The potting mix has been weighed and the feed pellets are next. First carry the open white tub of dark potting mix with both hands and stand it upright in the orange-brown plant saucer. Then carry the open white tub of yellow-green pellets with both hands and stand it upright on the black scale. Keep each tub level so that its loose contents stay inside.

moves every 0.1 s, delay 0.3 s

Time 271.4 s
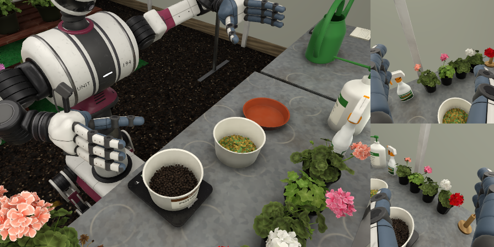C543 R470594345599507490492468405126t500425645i523574647m500574647r477574647e335599332 L548577431547507412413522455126t500576645i523426647m500426647r477426647e518601556

hold
R499496501e498496501 L499496501
R498487502e497483504 L498487502e497487502
R498478502499500499500e496470506 L498478502499500499500e495476503
R499475501e497463507 L499476501e494470503
R501479499e498464506 L500479500e496471502
R502484497501500501500e499466505 L502484498501500501500e497474501
R502491499e500473504 L503491498e498480500
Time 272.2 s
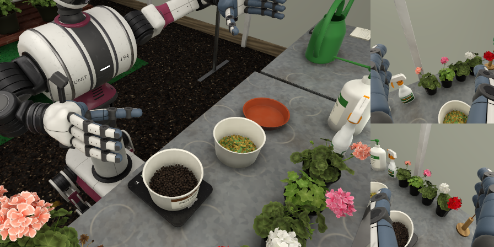C543 R469587346599506490492467406126t500425645i523574647m500574647r477574647e334592333 L547570431547505412413522455126t500576645i523426647m500426647r477426647e517596557

R501498499e500486502 L502498499
hold
hold
hold
hold
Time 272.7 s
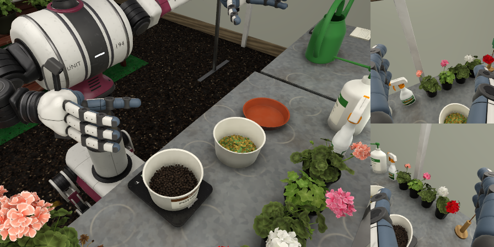C543 R470582345599507490492468405126t500425645i523574647m500574647r477574647e334577336 L548565431547507412413522456126t500576645i523426647m500426647r477426647e515585558

R499501501498499501500t500507500i500493500m500493500r500493500 L497505496502500501500t500492500i500508500m500508500r500508500
R499502502496498501500t500512500i500488500m500488500r500488500 L494512490504501503500t500488500i500512500m500512500r500512500
R498504503492497502500i500489500m500489500r500489500 L489520484505502504500t500489500i500511500m500511500r500511500
R497506505489495503500t500509499i500490499m500490499r500490499 L485527479507502506500t500491499i500511499m500511499r500511499
R497510506487494503500t500507499i500489499m500489499r500489499 L483534475509502507500t500493500i500511500m500511500r500511500
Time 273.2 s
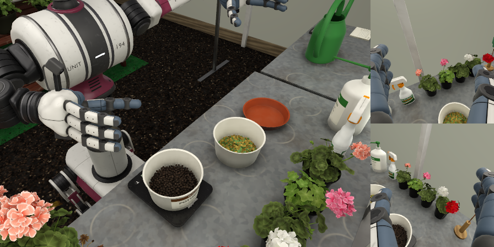C543 R470582345599507491494466406123t500428646i523570647m500570647r477570647e334577336 L547566429547509412413522456123t500572645i523431647m500431647r477431647e516584557

R496513506485493503500t500506500i500489500m500489500r500489500 L481538471511503508500t500494500i500511500m500511500r500511500
R496516507484493504500t500506500i500488500m500488500r500488500e497501502 L480540470511503509500t500494500i500512500m500512500r500512500
R496517508484493504500t500507500i500487500m500487500r500487500e496502501 L480539470511503509500t500493500i500512500m500512500r500512500
R496521508484492504500t500508500i500488500m500488500r500488500e498498502 L480539470512504509500t500492499i500512500m500512500r500512500
R495523508484492504500t500509500i500488500m500488500r500488500 L480539470512504509500t500491499i500512500m500512500r500512500
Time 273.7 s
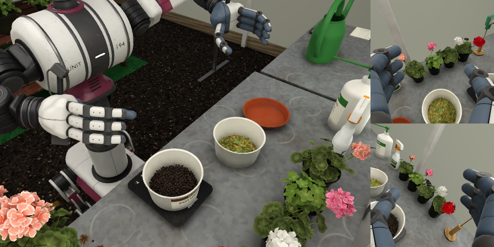C543 R468587348599511498505446416093t500441645i523552647m500552647r477552647e332577337 L538583417540528413409517463093t500559645i523448647m500448647r477448647e520575548

R495526508483492504500t500510500i500490500m500490500r500490500 L481538471512504509500t500490500i500512500m500512500r500512500
R496528509483492504500t500510500i500495500m500495500r500495500 L482538472512503509500t500490500i500512500m500512500r500512500
R496531509484492504500t500511500i500496500m500496500r500496500 L482537473512503509500t500489500i500512500m500512500r500512500
R495533508484493504500t500510500 L483536473511504509500t500490500i500505500m500505500r500505500
R495535507483493504500t500507500i500499500m500499500r500499500 L483534474511504509500t500488500i500505500m500505500r500505500
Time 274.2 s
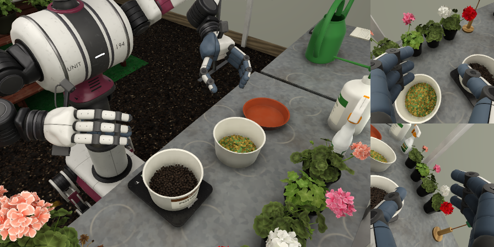C543 R465599353598519508520424438065t500451645i523535647m500535647r477535647e330577338 L528604401528552419404508472065t500548645i523466647m500466647r477466647e526564528

R496536508483492504500t500502500i500497500m500497500r500497500 L484534475511503509500t500488500i500503500m500503500r500503500
R496539508484492504500t500503500i500499500m500499500r500499500 L485533476512503509500t500488500
R496540508484493504500t500503499i500499500m500499500r500499500 L486532477512504509500t500498500i500502500m500502500r500502500
R497541508483493504500t500507499i500497500m500497500r500497500 L487530478511504509500t500496498i500503499m500503499r500503499e501510462
R497541508483492505500t500501500i500500499m500500499r500500499 L488528480511503509500t500499500i500501500m500501500r500501500e502515465
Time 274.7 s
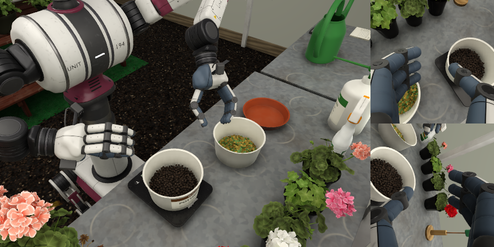C543 R463618357595529514532411468053t500461645i523532647m500532647r477532647e332579336 L518624387514571431402497478040t500533645i523475647m500475647r477475647e528559503

R499538506485493504500t500502500i500501500m500501500r500501500 L491525484510503508500t500494499i500502500m500502500r500502500
R499532505488494503500 L493520487508503506500t500492498i500503499m500503499r500503499
R500524503491496502500 L495515491506502505500t500498500i500499500m500499500r500499500
R501516502494497502500 L497510495504501503500t500499501
R501508501
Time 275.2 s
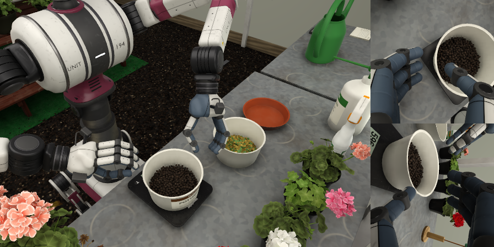C543 R461639361590539516540408499048t500465645i523531646m500531646r477531646e338583332 L512639377497585447403486483032t500527644i523478646m500478646r477478646e528564483

hold
L500500500500500500500
hold
R500501500
hold
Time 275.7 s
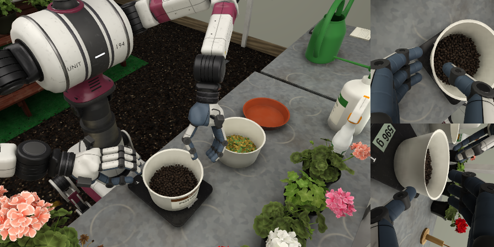C543 R461645362589543517542409508048t500465645i523532647m500532647r477532647e342584331 L510643375493587451403483483031t500525645i523477646m500477646r477477646e528567478

hold
R503504501 L500505499
R506509501 L499510498
R509514501 L498516496
R511517501t500504500i500496500m500496500r500496500 L498519494t500495500i500504500m500504500r500504500e501510492
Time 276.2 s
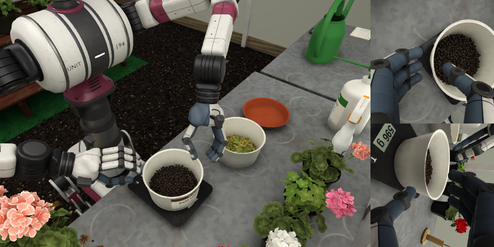C543 R462645362589543517542410508048t500465645i523532647m500532647r477532647e342584331 L510643375493587451403483483031t500525645i523477646m500477646r477477646e528567478

R511519502t500505500i500495500m500495500r500495500 L498522495t500497499i500501500m500501500r500501500
R511518502t500505500 L498521495t500494498i500503499m500503499r500503499
R509514502i500498500m500498500r500498500 L498516496t500499500i500500501m500500501r500500501
R506510501 L498511497t500496499i500502500m500502500r500502500
R503505501 L499505499t500500501
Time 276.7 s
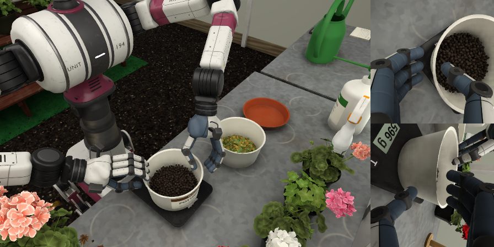C543 R467654363589543517542410507042t500468645i523529647m500529647r477529647e349590327 L510653373493587451403483483026t500522645i523479646m500479646r477479646e528571474

L500502500t500498500
Lt500502501i500499500m500499500r500499500
Rt500504500i500496500m500496500r500496500 Lt500498500i500502500m500502500r500502500
Rt500505500i500495500m500495500r500495500 Li500503500m500503500r500503500
Rt500505500i500495500m500495500r500495500 Lt500496500i500504500m500504500r500504500
Rt500505500i500495500m500495500r500495500 Lt500496500i500504500m500504500r500504500
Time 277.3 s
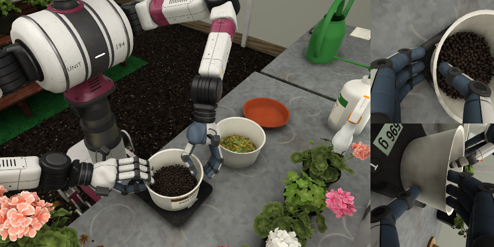C543 R469657363589543517542410508039t500471645i523528647m500528647r477528647e354593326 L509657372493587451403483483022t500520645i523480646m500480646r477480646e527573471

Rt500505500i500495500m500495500r500495500 Lt500496500i500504500m500504500r500504500
Rt500505500i500495500m500495500r500495500 Lt500496500i500504500m500504500r500504500
Rt500505500i500495500m500495500r500495500 Lt500496500i500505500m500505500r500505500
Rt500500499i500499500m500495500r500500499 Lt500496500i500505500m500505500r500505500
Rt500499500m500495500 Lt500501500i500505500m500505500r500505500
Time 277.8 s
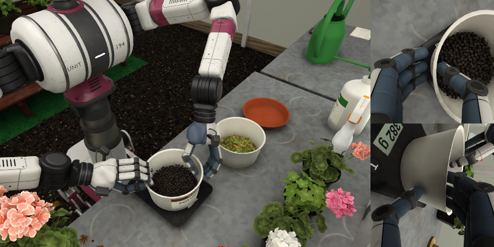C543 R469657363589543517542410508025t500477645i523520647m500520647r477521647e354593326 L509657372493587451403483483013t500516645i523485646m500485646r477485646e527573471

Rm500495500 Li500505500m500505500r500505500
Rt500501500i500498499m500499500r500499500 Li500505500m500505500r500505500
Rt500505499i500496499m500499499r500497500 Lt500499500i500502500m500502500r500502500
Rt500509497i500494498m500497498r500495499 Lt500495499i500501499m500501499r500501499
Rt500510497m500495498r500494499 Lt500497500i500502500m500502500r500502500
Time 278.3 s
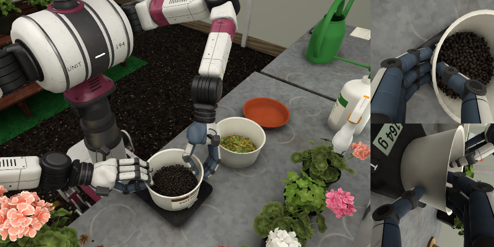C543 R469657363589543517542410508018t500478645i523520647m500515647r477521646e354593326 L509657372493587451403483483005t500515645i523492647m500492647r477492647e527573471

Rt500508497i500494498 L500499500t500499500i500501500m500501500r500501500
R499495500i500493498m500495498r500494498 L500495500t500497499i500502500m500502500r500502500
R499490500 L500490500t500493497i500503499m500503499r500503499
R500484500 L500485500t500491496i500504498m500504498r500504498
R500480501i500496499m500498499r500497499 L500482501e501495507
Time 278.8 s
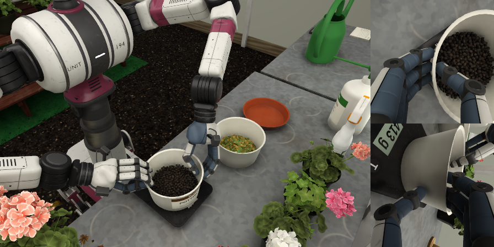C543 R469657363589543517542410508014t500482644i523519647m500514646r477519647e354593326 L509657372493587451403483483001t500513645i523495646m500494647r477495646e527573471

R499482500 L500484501t500491496i500504498m500505498r500504498
R499487500500500498500 L500489500
R499492500 L500494499i500503499m500504499
hold
R500498500
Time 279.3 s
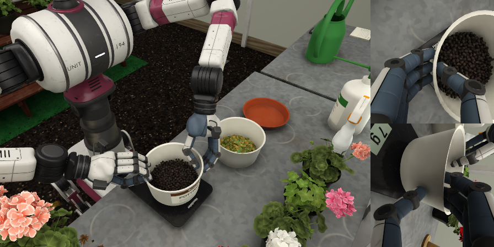C543 R469650363589543517543410508012t500482644i523516646m500512646r477517646e353586327 L509649372493587451403483483000t500512644i523496646m500496646r477496646e527570473

L501500501
hold
Re494510499
Re489516501
Re487519501
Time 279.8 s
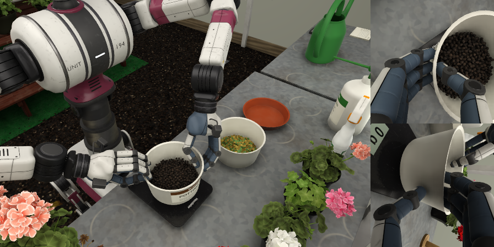C543 R469649363589543517542410508013t500482644i523516647m500512646r477517646e353585327 L509648372493587451403483483000t500512644i523496646m500496646r477496646e527570473

Re488521502
Re488520502
Re489518502
R500493501 L501495501
R502486503 L503487503
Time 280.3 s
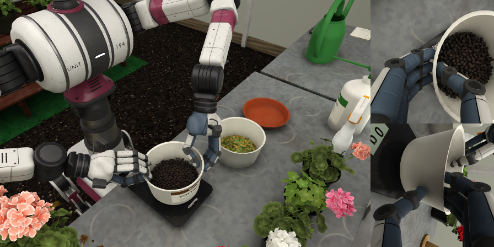C543 R469649363589543516542410508013t500482644i523516647m500512646r477517646e350591327 L509648372493587451403483483000t500512644i523496646m500496646r477496646e527570473

R508481509e507492498 L508482510
R515478515e518491496 L515479516
R524476523e530489493 L524478524500499500500
R530478529500499499500e542490493 L530479531
R535480533e551493495 L535481535500499501500
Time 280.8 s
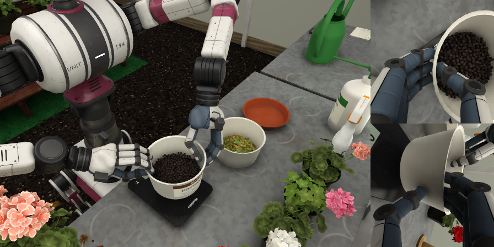C543 R472643366589543516542410508013t500481644i523516647m500512646r477517646e350592327 L511643374494587451403483483000t500512644i523496646m500496646r477496646e528568476

R537483535500499498500e555494498 L537484537500499501500
R537487536501499498500t500507498m500499500r500496498e558495503 L537488538500499500500
R538490537501499498500e559497507 L537491539501499500500e503508538
R539490537500499498500e558498511 L538492538501499500500e501509537
R539492536500499499500e556499515 L538494538500498500500m500505498r500503499e500511536
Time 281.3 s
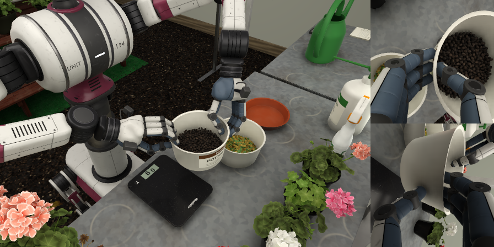C543 R489634382588543518542410509012t500482644i523516646m500512646r477517646e374586325 L529633391494587450403483482000t500512644i523496646m500496646r477496646e531567496

R539493536500499499500e554499519 L538494538e499511533
R538495537500499498500e551501522 L538496539e498511529
R538497537500499498500e549503525 L538498539501499500500e497510527
R539499536500499499500e546504527 L538500539e497511524
R539500536501499499500e543506529 L538502539500498500500e497512522
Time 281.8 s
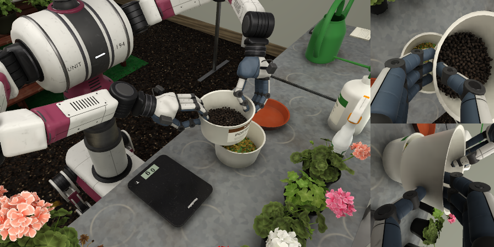C543 R510630402588543520542410510013t500481644i523516646m500512646r477516646e405583332 L549629412495587450404483479000t500512644i523496646m500496646r477496646e532573516

R539502536501499498500e541507532 L538503538e497511518
R538504536500499498500e538509534 L538504538e497509514
R538506536500499498500e536511536 L537507538501499500500e498509511
R538509536e533514537 L537510537e499509508
R537512535500499499500e530517538 L536514537500499500500e500510505
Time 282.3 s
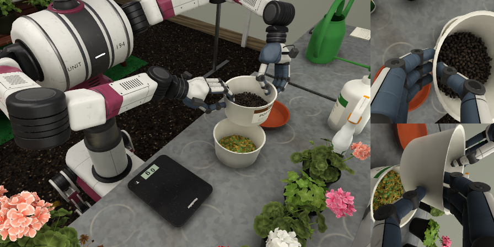C543 R531631421588543522542410510013t500481644i523515646m500512646r477516646e430584347 L570630433496587450404483477000t500512644i523496646m500496646r477496646e530579529

R535517533500499499500e527521538 L534518534500498499500e502510504
R532522530e522530535 L531523531
R524525523501499498500e516532528 L524526524
R517526515e510528521 L517527516
R509522508e505522513 L509523508
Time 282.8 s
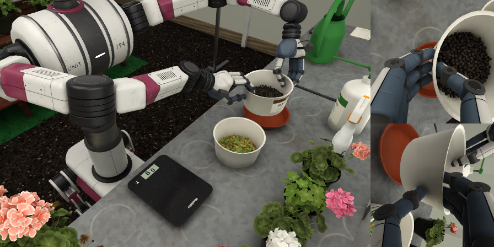C543 R549637439587543524542410512013t500481644i523515646m500512646r477516646e447590368 L588636451497587450405483475000t500512644i523496646m500495647r477496646e530584533

R503516504e502517506 L503517503
R500508501e500511501 L500509500
Re500506500 Lt500493497i500504498m500506497
hold
hold
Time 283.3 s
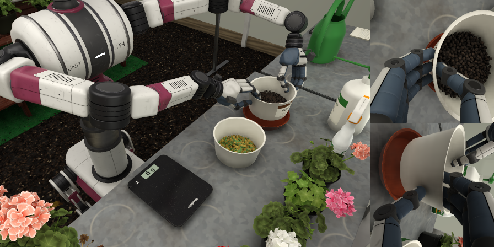C543 R558650447587543525541410511013t500481644i523515646m500512646r477516646e453602379 L596649459498587451405483475000t500512644i523496646m500495647r477496646e531589532

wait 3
L499499499
hold
hold
R500504500 L499504500
R500509500e500512501 L499509500
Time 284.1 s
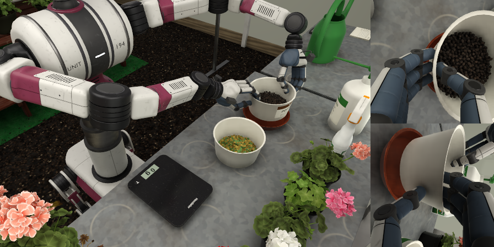C543 R558650446587543525541410512013t500481644i523515646m500512646r477516646e453603379 L596649459498587451405483474000t500512644i523496646m500496646r477496646e531589531

R500514500e499517501 L499515500
R500516500e498522501 L499518500
R500515501e497524501 L499517500
R500512500e497521500 L499513500
R500509500e498515501 L499509500
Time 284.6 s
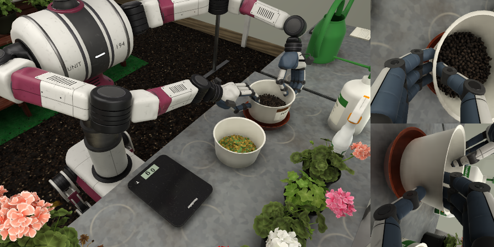C543 R558654446587543525541410511013t500481644i523515646m500512646r477516646e452606379 L596653459498587451405484475000t500512644i523496646m500496646r477496646e532590531

R500507500500500500500t500505499i500498499r500497499e498510501 L499507500t500495498i500503499m500505498r500503499
R500504500t500502500i500499500m500499500r500499500 Lt500498500i500501500m500502500r500501500
Rt500498501i500499500m500501500r500500499 Lt500501500i500499500m500499500r500499500
Rt500496501i500501500m500501500r500501500 Lt500502500i500498500m500498500r500498500
Rt500495500i500502499m500502499r500502499 Lt500504500i500497500m500497500r500497500
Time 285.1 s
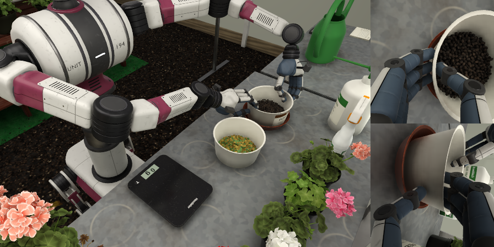C543 R558660446587543525541410512012t500482644i523516646m500513646r477517646e451613379 L596660459498587451405484475000t500512644i523496646m500495646r477496646e532593530

Rt500494500i500503499m500503499r500503499 Lt500505500i500496500m500496500r500496500
Rt500492501i500506499m500510500r500505500 L500500500i500491500m500491500r500491500
Rt500492501i500506500r500505501 Lt500502500
Rt500496501i500504500m500507501r500504501
Rt500500501i500501500m500502500r500501500 Lm500498500
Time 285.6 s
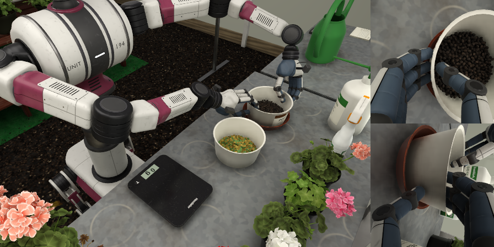C543 R558661446587543525541410512019t500479644i523520646m500516646r477521646e451614379 L596660459498587451405483475006t500515645i523492646m500492647r477492646e532593530

Rr500499500
Rt500501500
hold
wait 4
L501500501
hold
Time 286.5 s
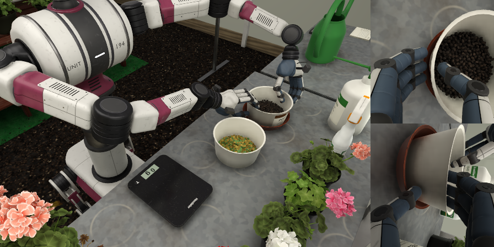C543 R558661446587543525541410511032t500474645i523525646m500524646r477524646e451615379 L596660459498587451405483475015t500517645i523484647m500484647r477485646e532593530

hold
hold
R499495500m500501500r500501500 L500493502t500508500i500492500m500492500r500492500
R497490499 L501484504
R493482497500501501500 L501472506r500493500
R489476494499501503500 L499463504500501501500
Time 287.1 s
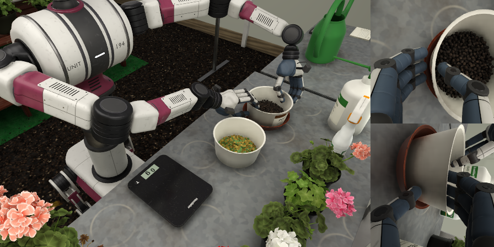C543 R558661446587543525541410511032t500474645i523525646m500524646r477524646e451615379 L596660459498587451405483475016t500518645i523484647m500484647r477484646e532593530

R483471487498503508500e498459485 L494458497500503501500
R475470479498505513500e494450481 L488459488500505500500
R469474472498506517500e489448479 L480468475500507500500
R467481467497506518500 L475480465500507500500
R467487464497506517500 L472492458500506500500
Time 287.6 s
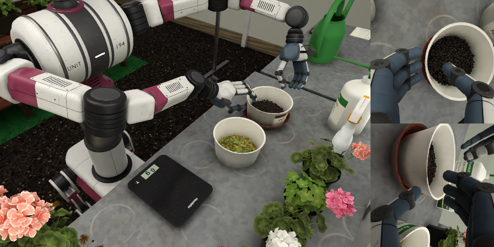C543 R552649442584550521548413511033t500474645i523525646m500525646r477525646e451603374 L595643460496587450404483477031t500525645i523476647m500477647r477477646e531588532

R468493464497506515500 L472500455500506500500e504497485
R469497465497505514500 L471507454500505500500
R471501466498504513500e482487480 L472511455500504501500
R473504468498504511500 L473515456500504501500
R474506470499504510500 L474517458500504500500
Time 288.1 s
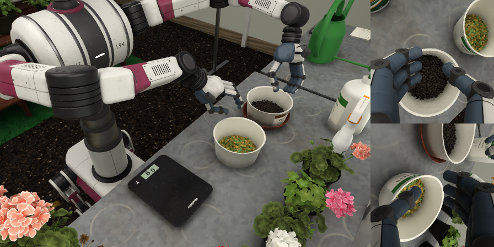C543 R534642424569572510572431508033t500474645i523525646m500525646r477525646e443580363 L581636440491587452402483488031t500525645i523476647m500476647r477476646e532583527

R478508474499503508500 L477518463499503500500
R483510479499502505500 L481517469499502500500
R490511486499501503500 L487516479e502506487
R495510492 L492512487e502506492
L496507495
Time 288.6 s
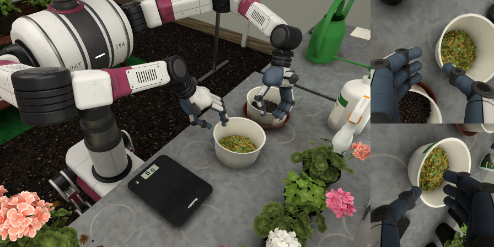C543 R521644410557582505582443505033t500474645i523525646m500525646r477525646e433575353 L568643419488587453402483494031t500525645i523476647m500476647r477476646e535582514

L499502499
R500500500
hold
R501502500 L500501500
R503507500 L499507498
